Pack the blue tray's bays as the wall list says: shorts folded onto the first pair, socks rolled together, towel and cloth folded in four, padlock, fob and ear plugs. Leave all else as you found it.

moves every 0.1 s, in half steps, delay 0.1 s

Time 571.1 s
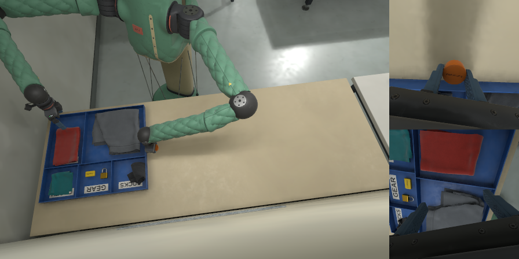C568 R313752369496599486456511589110e253666484 L432795340500600500492500400040e546686355

L473466483500496500500
L457472474
L441474464500496500500e429492475
L428476459
L416478453500498500500
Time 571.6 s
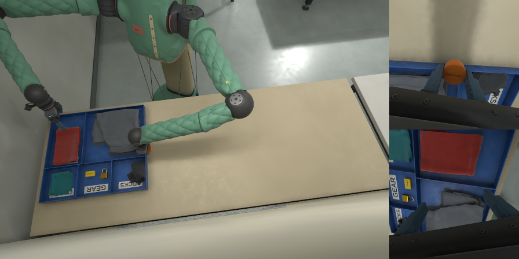C568 R313752369496599486456511589110e253666483 L422785334500600500495500400040e538682352

L410482449498496500500
L406484447498496500500
L406486447e389510478
L410490449500498502500e391514482
L418494453498496502500
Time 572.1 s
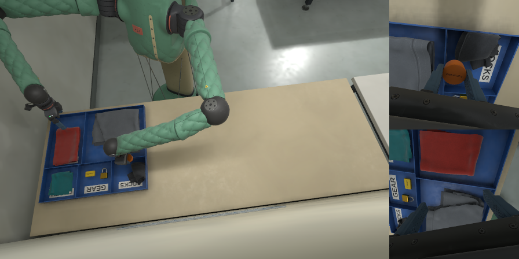C568 R312752369496599486456511589110e253666484 L397781320501600501498501400040e513682346

L420496453498496502500
L420498455498496500500
L418502453498496500500
L416502451
L414502451498496502500
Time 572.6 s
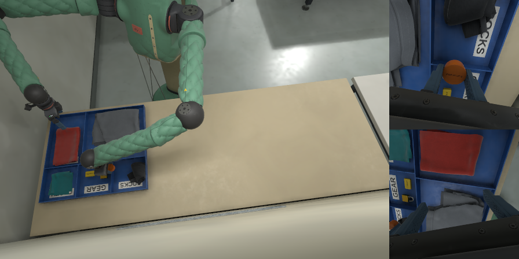C568 R312752369496599486456511589110e253666484 L374781306501600501502501400040e489686344

L418506455
L422508457498496500500
L431510460498496500500
L443510466
L455514472498498502500
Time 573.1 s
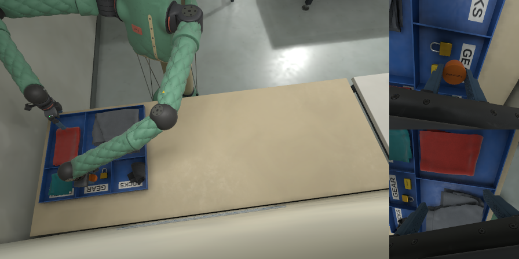C568 R312752369497599486456511589110e253666483 L350784293501600501505501400040e461694347

L471530479
L484540487498498500500
L492542492
L496534498
L502518500
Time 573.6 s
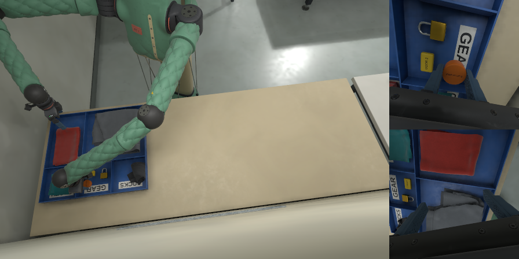C568 R312752369496599486456511589110e253665483 L342793288500600500507500400040e447703352

hold
hold
hold
L502506504
L502518504
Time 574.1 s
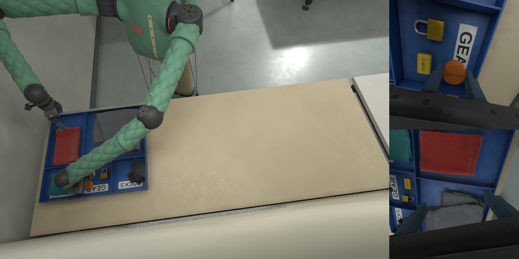C568 R312752369496599486456511589110e253665483 L341795288500600500507500400040e447704352

L502530506
L504536506
L504536504
L504532502
L504520502
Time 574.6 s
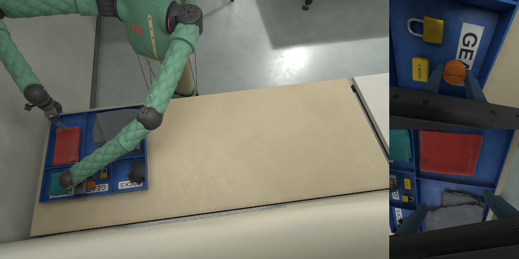C568 R312752369497599486456511589110e253665483 L341804288500600500507500400040e445710354

L504514504
hold
L502500502
L502498502
hold
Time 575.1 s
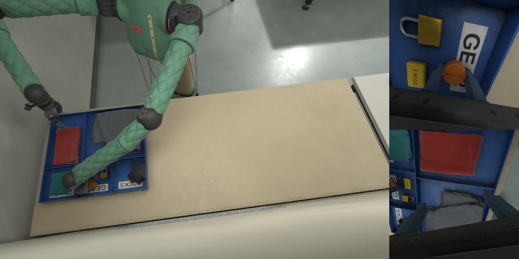C568 R312752369496599486456511589110e253665483 L341808288500600500507500400040e444712354

L502498502500500500515
L502496502
hold
hold
hold
hold
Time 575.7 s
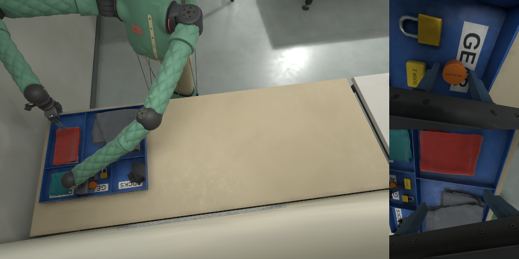C568 R312752369497599486456511589110e253665483 L341808288501600500507500400055e444713354

hold
hold
L502484502
L502468504
L504450502
L504442502e480482505
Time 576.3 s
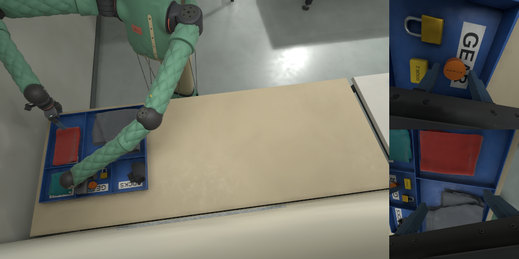C568 R312752369497599486456511589110e253665483 L341804289500600500507500400055e445711354

L504442502
L502448502
L502460502
L502474504
L504484502
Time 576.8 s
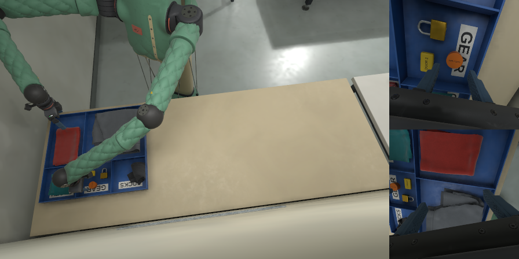C568 R312752369496599486456511589110e253666484 L341792289500600500507500400055e447702352

hold
hold
L502496502
L504494504500502500540
L513482514500506500540
L523464523500514502540
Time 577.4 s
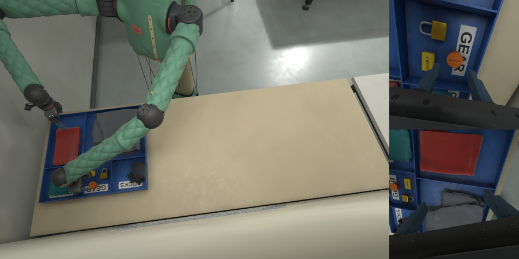C568 R312752369497599486456511589110e253666484 L342790289501600500505500400055e448701352

L533446537500522502540
L542434549500528500529
L546430554500532500500
L544434554502532500500
L544438554502532498500
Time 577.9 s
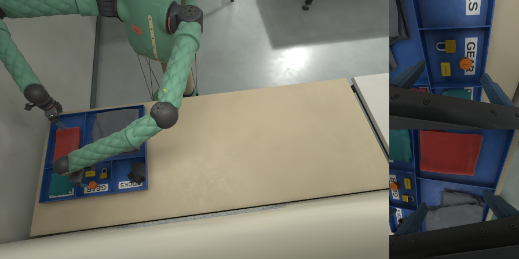C568 R313752369496599486456511589110e253666484 L351775301500600499482499402110e465689347

L542442555502532498500
L542446555502532500500e538474497
L544454554502532500500e540476499
L544460552502532500500
L542464555502532500500
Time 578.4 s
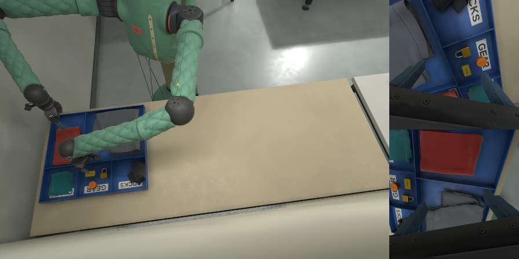C568 R312752369497599486456511589110e253666484 L362762315500600500453500412110e482678345

L542464555500532500500
L542468553500530500500
L542470555502532500500
L540470555502532498500
L542472555500532498500e528488503
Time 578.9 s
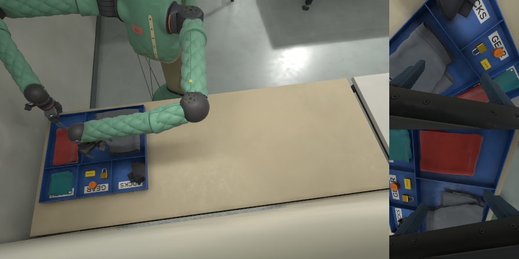C568 R312752369497599486456511589110e253666484 L373753330500600500428500430110e496672346

L540474553500530500500e528490503
L540474555502532500500e530494503
L540476555502532500500
L540478555502532500500
L540480555502532500500
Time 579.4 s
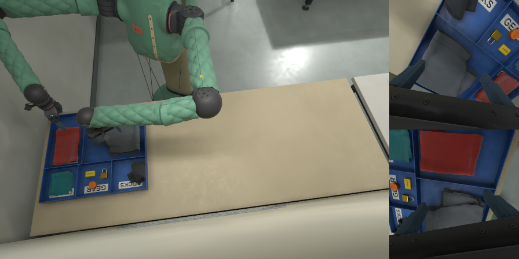C568 R312752369497599486456511589110e253666484 L384747344500600500411500455110e508668347

L540482555500530500500
L538486555500530500500
L534490549500528498500e516498503
L530494541500524498500e512502502
L523496531502518500500e510504502
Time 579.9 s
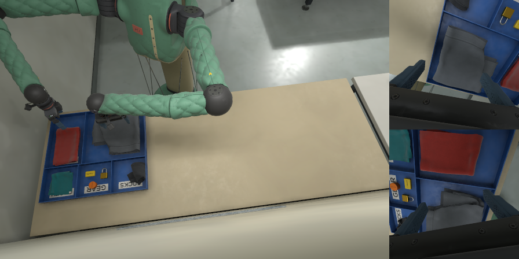C568 R313752369496599486456511589110e253666484 L393743358500600499402500482110e517666349

L517498521502512500500e506506500
L510498512500506500500
L504496506500502500500
hold
hold
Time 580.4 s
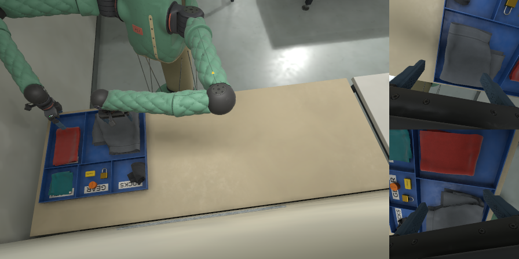C568 R312752369496599486456511589110e253666484 L396743362500600500401500490110e520666350

hold
hold
L504498500
L506498500
hold
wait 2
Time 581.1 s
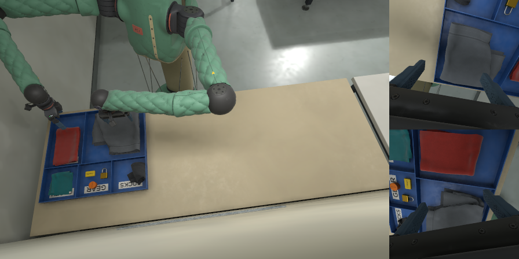C568 R312752369496599486456511589110e253666484 L396743362500600500401500490110e520666350

hold
hold
hold
hold
hold
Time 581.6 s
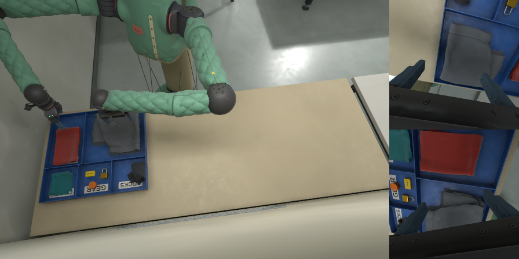C568 R312752369497599486456511589110e253666484 L396743362500600500401500490110e520666350

hold
hold
hold
hold
hold
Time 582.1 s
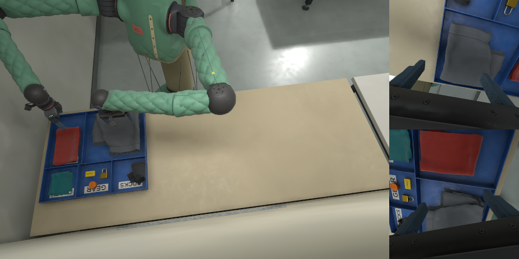C568 R312752369496599486456511589110e253666484 L396743362500600500401500490110e520666350

done
